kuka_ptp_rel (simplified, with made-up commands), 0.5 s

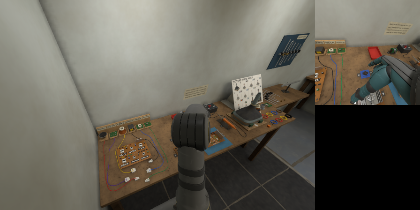R joints 7 24 -38 106 -121 -45 151, 471 -209 973, 11 51 -85, 76 -60 -26, 61, tips 13 -11 103, 13 89 104, 5 37 63. Torso joints 555. Base. Camera 20 124 1543, 74 -31 -59, -39 -92 0

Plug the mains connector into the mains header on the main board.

PTP_REL {A1 1.73, A2 -0.11, A3 3.00, A4 3.29, A5 4.38, A6 0.70, A7 -7.21}
GRIP(57.5)
SET_thumb({thumb_x 0.1, thumb_y 4.2, thumb_z 0.4})
SET_index({index_x -1.1, index_y -4.1, index_z 0.1})
